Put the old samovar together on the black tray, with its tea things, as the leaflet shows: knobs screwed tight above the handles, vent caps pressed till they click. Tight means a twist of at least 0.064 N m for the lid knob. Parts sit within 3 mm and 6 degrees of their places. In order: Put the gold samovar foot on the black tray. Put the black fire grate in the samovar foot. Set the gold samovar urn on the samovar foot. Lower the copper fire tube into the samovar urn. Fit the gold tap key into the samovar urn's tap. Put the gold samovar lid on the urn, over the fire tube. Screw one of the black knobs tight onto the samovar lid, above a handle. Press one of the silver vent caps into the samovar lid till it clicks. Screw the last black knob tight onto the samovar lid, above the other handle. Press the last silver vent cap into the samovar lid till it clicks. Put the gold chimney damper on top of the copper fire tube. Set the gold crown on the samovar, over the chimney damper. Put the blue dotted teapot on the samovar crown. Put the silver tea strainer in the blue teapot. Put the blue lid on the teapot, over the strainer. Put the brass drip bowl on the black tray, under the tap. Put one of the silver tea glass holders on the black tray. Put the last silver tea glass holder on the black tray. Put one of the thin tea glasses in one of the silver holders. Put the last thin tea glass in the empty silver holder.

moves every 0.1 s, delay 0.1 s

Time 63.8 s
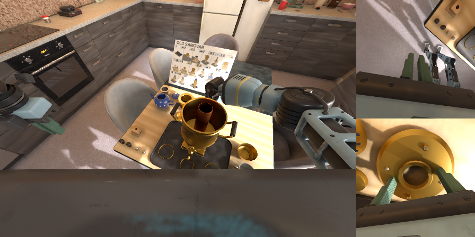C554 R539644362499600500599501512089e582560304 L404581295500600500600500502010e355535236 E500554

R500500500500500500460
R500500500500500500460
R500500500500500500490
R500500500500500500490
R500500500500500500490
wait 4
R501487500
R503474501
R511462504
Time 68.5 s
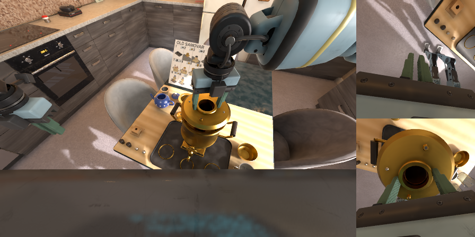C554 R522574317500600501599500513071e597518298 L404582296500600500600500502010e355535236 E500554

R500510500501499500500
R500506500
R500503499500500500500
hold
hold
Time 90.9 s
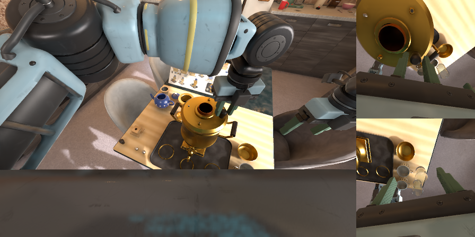C554 R594581298500600500600500502088e645536241 L536576311499600500598501517031e460517300 E500554

L500499500501447500500
L500501500500447500500e502491496
L500500501500451499500
L500500500500469499500
L500500500500489500500
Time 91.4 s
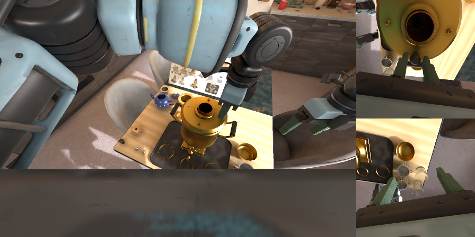C554 R594582298500600500600500502088e645536241 L536576311499600501543500590031e461512298 E500554

hold
L500500500500501500497
hold
L500500500500500500497
hold
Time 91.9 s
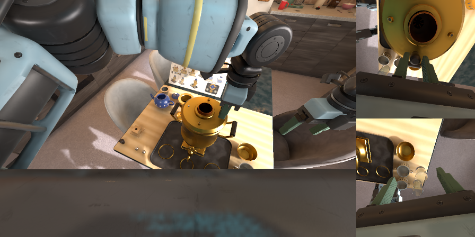C554 R594582298500600500600500502088e645536241 L536576311499600501540500592025e461512298 E500554

L500500500500500500497
hold
L500500500500500500497
hold
L500500500500501500500
L500501500500508500500
L500502500500517500500
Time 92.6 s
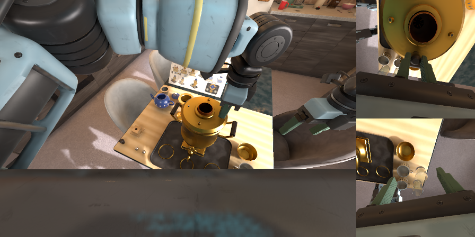C554 R594582298500600500600500502088e645536241 L536576311499600501540500592022e461512298 E500554

L500503500500533500500e500504502
L500503500500547501500
L500502500499553501500
L500501499499554501500
L499501500500553500500e499507503
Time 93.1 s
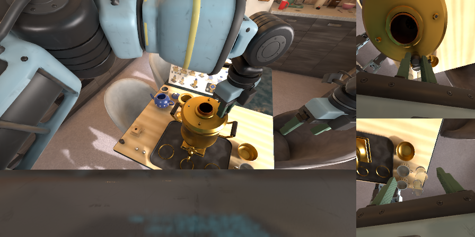C554 R594581298500600500600500502088e645536241 L536576311499600501589501546022e460515299 E500554

L499501500500554500500
L499502500500554501500
L500502500499553501500e500509502
L500502500499553501500
L500501500500554500500
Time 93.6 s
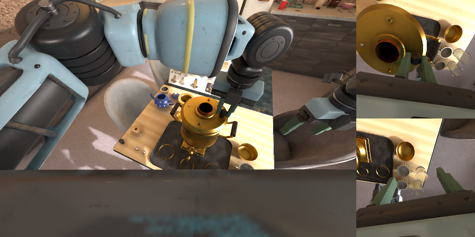C554 R594581298500600500600500502088e645536241 L536576311499600501586501449022e460520301 E500554

L500501500500553500500e499507502
L499501500500553501500
L499502500499554501500e501505501
L500501500499554501500
L500501500500553500500
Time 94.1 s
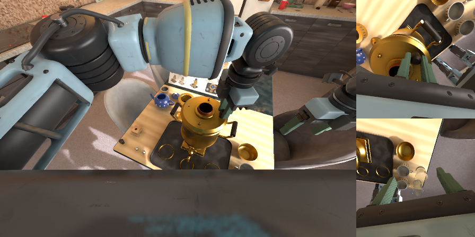C554 R594581298500600500600500502088e645536241 L536576311499600500501500400022e460523302 E500554

L500501500500553500500e499505501
L499501500500554500500
L499501500500554501500
L500501500499553501500e501503500
L500501500499553500500
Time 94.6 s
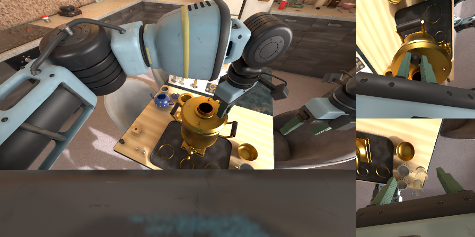C554 R594581298500600500600500502088e645536241 L536576311499600501415500447022e460527302 E500554

L500501500500553500500
L500501500500553500500e500503500
L500501500500554500500
L500501500499554500500
L500501500499553501500
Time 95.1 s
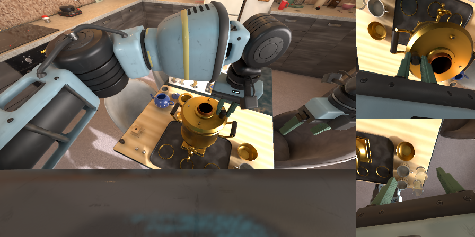C554 R594581298500600500600500502088e645536241 L536576311499600501410499545022e460529303 E500554

L500501500500550501500e501501500
L500501500500531500500
L500501500500510500500
hold
hold
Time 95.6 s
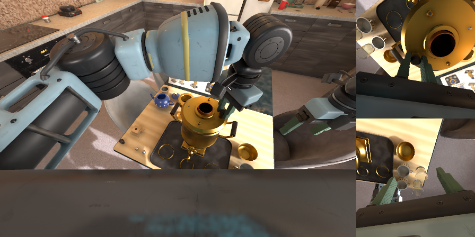C554 R594581298500600500600500502088e645536241 L536576311499600501459499591022e460530303 E500554

L500501500500500500509
hold
hold
hold
L500499500500495500500
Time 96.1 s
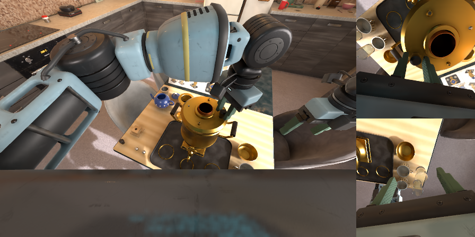C554 R594581298500600500600500502088e645536241 L536576311499600501459499591031e460530303 E500554

L500499500500488500500
L500499500500475500500
L500499500500460500500e499497500
L500500500500450500500
L500500500501447500500e499495499
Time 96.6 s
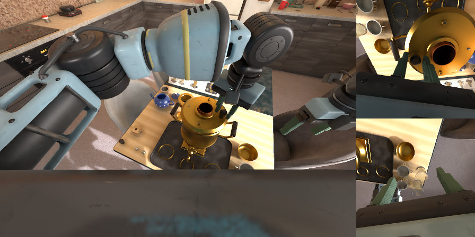C554 R594581298500600500600500502088e645536241 L536576311499600500422499562031e460529302 E500554

L500499500501447500500
L500500500501446499500
L500501500500446499500e499496500
L500500501500447500500
L500499500500447500500
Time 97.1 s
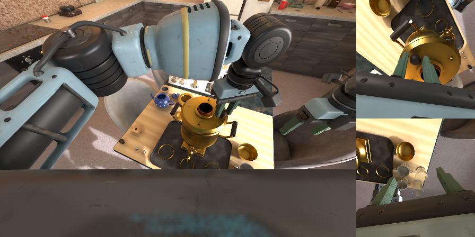C554 R594581298500600500600500502088e645536241 L536576311499600501406499466031e460527303 E500554

L500500499500446500500e500494499
L500500500501446500500
L500500501501447500500
L500500500500447500500e500495499
L500500500500446499500
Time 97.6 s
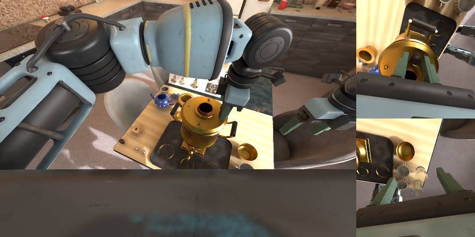C554 R594581298500600500600500502088e645536241 L536576311499600501480501402031e460525302 E500554

L500500500500447499500
L500500500500447500500e501492498
L500500500500447500500
L501499500500447500500
L500500500500446500500e501493498
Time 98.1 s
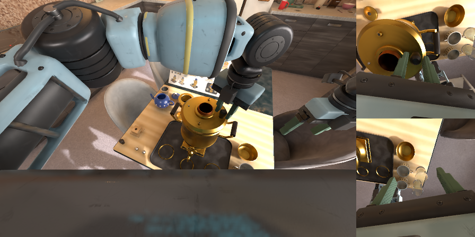C554 R594581298500600500600500502088e645536241 L536576311499600500573501432031e460521301 E500554

L500500500501447500500
L500499500501447500500
L500500500500446499500e500492498
L500500500500447499500
L500499500500447500500e501489496
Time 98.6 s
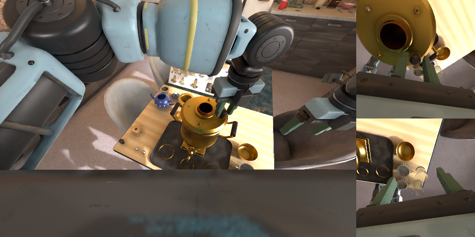C554 R594581298500600500600500502088e645536241 L536576311499600501596501527031e460517300 E500554

L500500500500447500500
L500500500501447500500
L500500500501459499500e501492497
L500500500500480499500
L500500500500495500500
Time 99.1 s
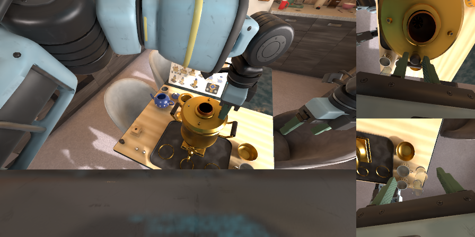C554 R594581298500600500600500502088e645537241 L536576311499600501541500591031e461512298 E500554

hold
L501499500500501500497
hold
L500500500500500500497
hold
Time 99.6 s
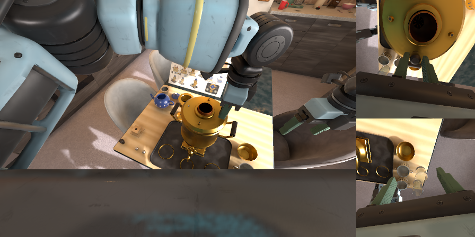C554 R594582298500600500600500502088e645536241 L536576311499600501540500592025e461512298 E500554

L500500500500500500497
hold
L500500500500500500497
hold
L500501500500504500500
L500502500500512500500
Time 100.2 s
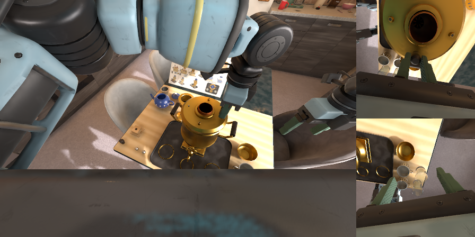C554 R594581298500600500600500502088e645536241 L536576311499600501541500591022e461512298 E500554

L500503500500525500500
L500503500500540500500e499507503
L500503500499550501500
L500503500499554501500
L500503500500554500500e498510504
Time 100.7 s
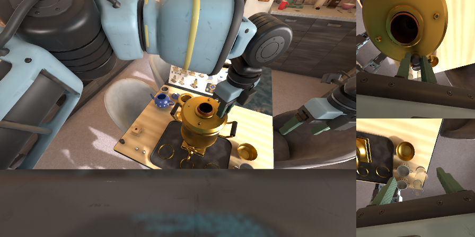C554 R594582298500600500600500502088e645536241 L536576311499600500588501547022e461515300 E500554

L500503500500554500500
L500502500500554501500e499507502
L500502500499554501500
L500502500499554500500
L500502500500554500500e499507502
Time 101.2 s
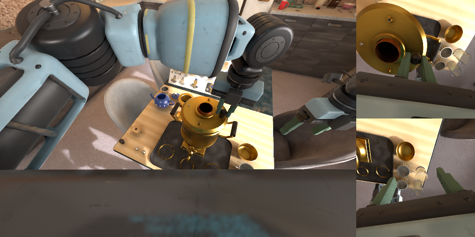C554 R594581298500600500600500502088e645536241 L536576311499600500586501449022e460520301 E500554

L500502500500554500500
L500502500500554501500
L500502500499554501500e501506501
L500502500499554501500
L500502499500554500500
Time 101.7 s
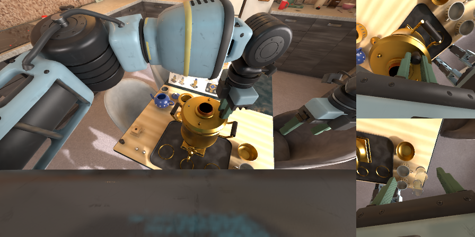C554 R594581298500600500600500502088e645536241 L536576311499600500502500400022e460523302 E500554

L500502499500554500500e499505501
L500502500499554500500
L500502500499554501500
L500502500500554501500e500506501
L500501500500554500500
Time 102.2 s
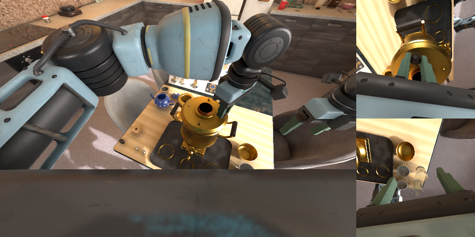C554 R594581298500600500600500502088e645536241 L536576311499600500415499447022e460527302 E500554

L499501500499553500500e499503501
L499501500499553500500
L499501500500554500500
L500501500500554500500e500503500
L500501500500553501500
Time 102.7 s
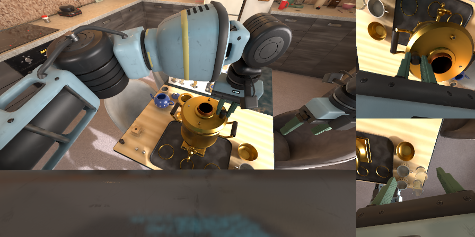C554 R594581298500600500600500502088e645536241 L536576311499600501411499545022e460529303 E500554

L500501500500553501500
L500501500499541500500
L500501500499520500500
hold
hold
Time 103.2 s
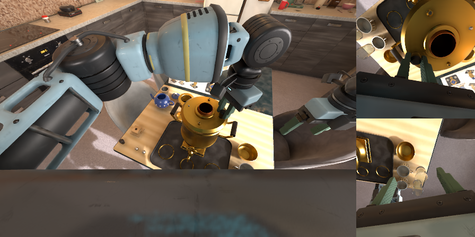C554 R594581298500600500600500502088e645536241 L536576311499600500459499591022e460531303 E500554

L499501500500499500509
hold
hold
hold
L500499500500499500500
L501499500500492500500e500494499
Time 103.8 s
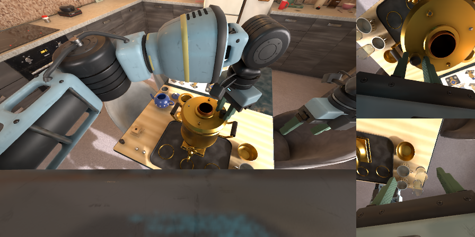C554 R594581298500600500600500502088e645536241 L536577311499600500459499591031e460531303 E500554

L501499500500483500500
L500499500501467500500
L500500500501453500500
L500500500500448500500
L500500500500447500500e499494499
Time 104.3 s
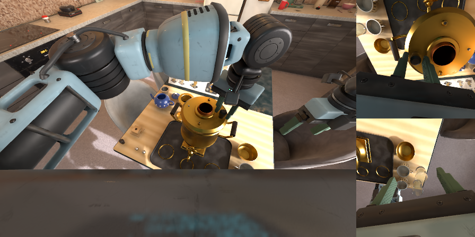C554 R594581298500600500600500502088e645536241 L536576311499600501421498562031e460529303 E500554

L500500500501447500500
L500499500501447500500
L500500500500446499500
L500500500500446499500e499495500
L500500500500447500500
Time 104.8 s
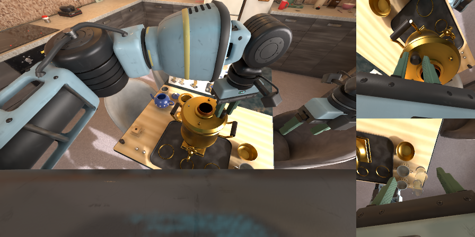C554 R594581298500600500600500502088e645536241 L536576311499600501406499465031e460528303 E500554

L500500500501447500500
L500500500501446500500e500494499
L500500500500446500500
L500500500500447500500e500495499
L500500500500447500500
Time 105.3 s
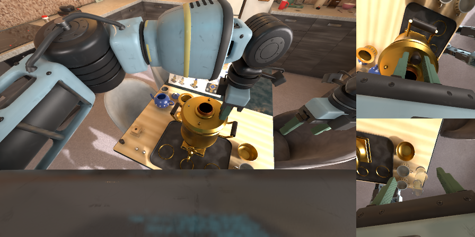C554 R594581298500600500600500502088e645536241 L536576311499600501481501402031e460524302 E500554

L500499500500447500500e499492498
L500499500501446499500
L500500500501446499500
L500501501500447500500e500493498
L500500501500447500500
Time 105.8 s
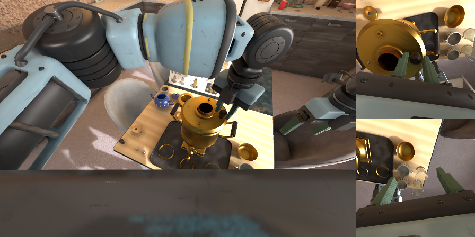C554 R594581298500600500600500502088e645536241 L536576311499600501574501433031e460521301 E500554

L500499500500447499500
L500499499500446499500e500490497
L500500500500446500500
L500500500500447500500
L500501500500447500500e501492497
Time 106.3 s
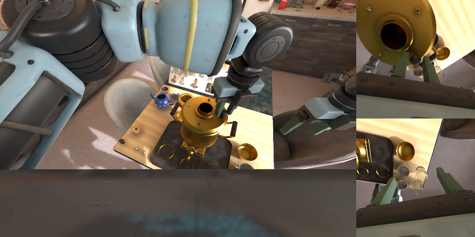C554 R594581298500600500600500502088e645536241 L536576311499600501596501528031e461516300 E500554

L500499500501447499500
L500499500501450499500
L500500500500469500500
L500500500500489500500
hold
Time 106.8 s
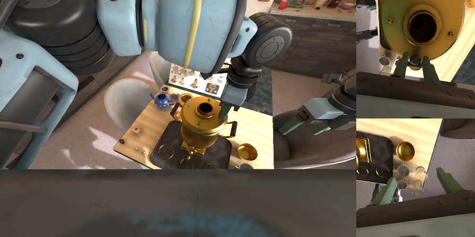C554 R594581298500600500600500502088e645536241 L536576311499600501541500591031e461513299 E500554

L500500500500500500497
hold
hold
L500500500500501500497
hold
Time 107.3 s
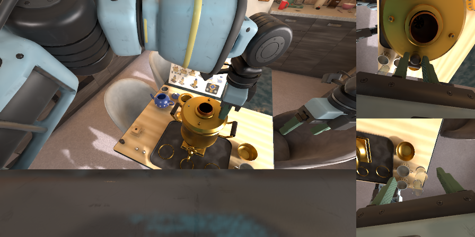C554 R594581298500600500600500502088e645536241 L536576311499600501539500592028e461513299 E500554

L500500500500500500497
hold
L500500500500500500497
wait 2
L500500500500501500500
L500502500500507500500
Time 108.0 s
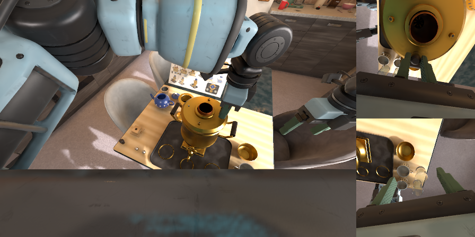C554 R594581298500600500600500502088e645536241 L536576311499600501539500592022e461513299 E500554

L500504500500517500500e500502501
L500504500500533500500e499505502
L500504500500546501500e500509503
L500503500499551501500e500510503
L500503500499552501500
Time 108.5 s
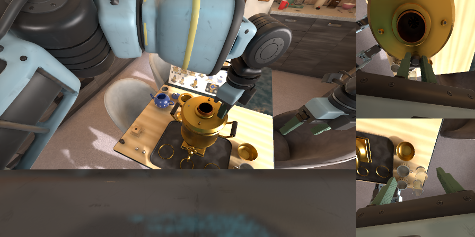C554 R594581298500600500600500502088e645536241 L536577311499600501576500564022e460515299 E500554

L500502500500553500500
L500502500500553500500e499508503
L500502500499553501500
L500502500499553501500
L500502500499553500500e499507502
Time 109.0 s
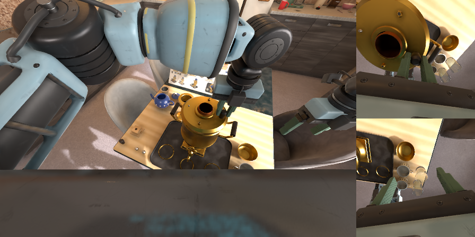C554 R594581298500600500600500502088e645536241 L536577311499600501596501471022e460519301 E500554

L500502500499553500500
L500502500500553500500
L500502500500552500500e500507502
L500502500500553501500
L500502500500553501500
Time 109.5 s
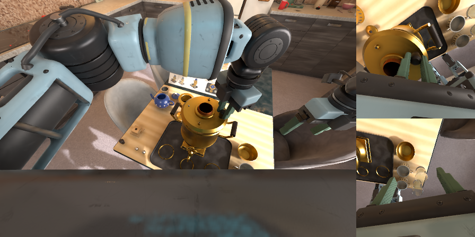C554 R594581298500600500600500502088e645536241 L536577311499600501527501404022e460523302 E500554

L500502500499553500500e500505501
L500502500499552500500
L500502500500552500500
L500502500500553501500e500504500
L500502500499553501500
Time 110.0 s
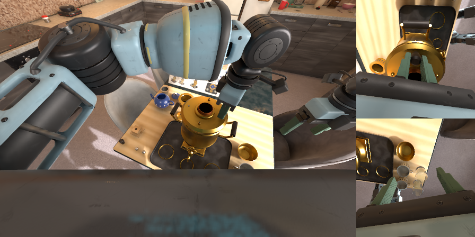C554 R594581298500600500600500502088e645536241 L536577311499600501434500425022e460526302 E500554

L500502500499549500500
L500502500500530500500
L500502500500510500500
L500502500500502500500
hold
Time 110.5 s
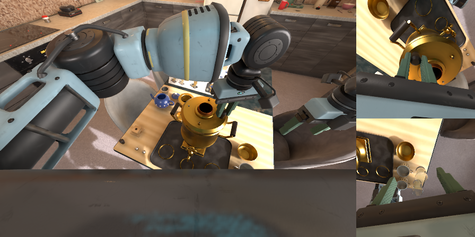C554 R594581298500600500600500502088e645536241 L536577311499600501402499482022e460528303 E500554

L500502500500501500500
L500502500500505500500
L500502500500510500500
L500503500500512500500
L500503500500513500500
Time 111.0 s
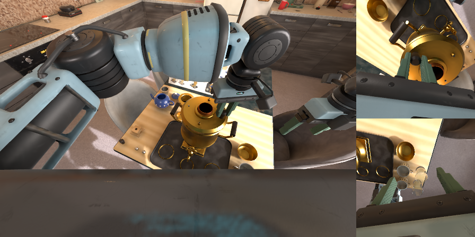C554 R594581298500600500600500502088e645536241 L536577311499600501400499491022e460529303 E500554

L500503500499513501500e500499500
L500503500499513501500
L500503500500513500500
L500503500500512500500
L500503500500508500500
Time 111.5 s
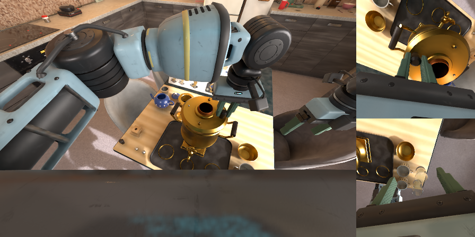C554 R594581298500600500600500502088e645536241 L536577311499600501401499513022e460528303 E500554

hold
hold
L500502500
L500501500500500500509
hold
hold
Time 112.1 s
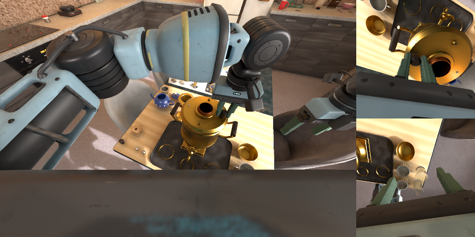C554 R594581298500600500600500502088e645536241 L536577311499600501403499523024e460529303 E500554

hold
hold
hold
L499488500500498500500
L498475500500494500500
L492468499500484500500
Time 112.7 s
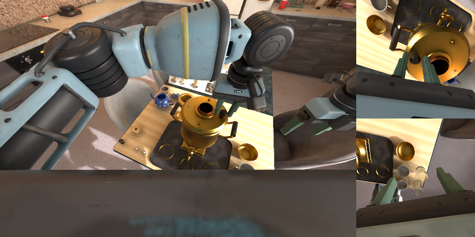C554 R594581298500600500600500502088e645536241 L536574311499600501402499520031e460528302 E500554

L484468498499473500500e486478499
L474472497499468500500
L467479497499467500503
L462490497499466500500
L461497496500466500500
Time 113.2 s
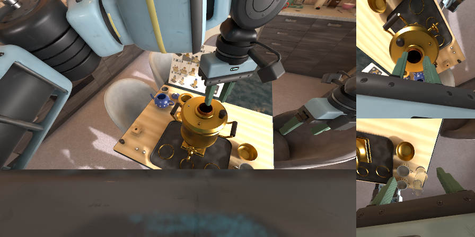C554 R594581298500600500600500502088e645536241 L523560310499600500405499467034e450519303 E500554

L460506496499466501500e459496501
L461513496499466501500e460500500
L464518496499466500500e462504499
L466522497499466500500
L467524497500466501500
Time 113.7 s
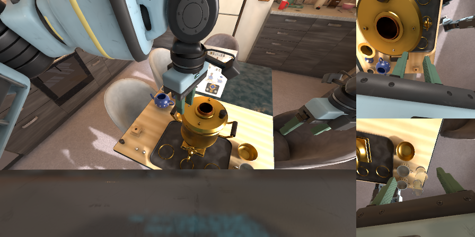C554 R594581298500600500600500502088e645536241 L502565307500600499445499417034e427518303 E500554

L469528497500466501500
L471529498500466500500
L472530498499466500500
L473531497499467500500e473511493
L474532498500467500500e475510492
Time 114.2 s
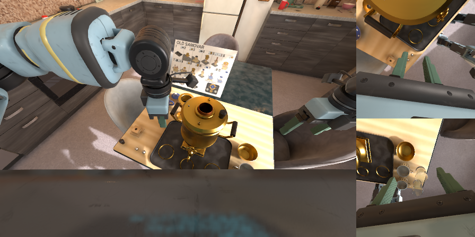C554 R594581298500600500600500502088e645536241 L486581306500600499507499400034e410525301 E500554

L475532498500466500500
L476534498500466501500
L477535499500466501500
L479535499500466500500
L479535498500466500500
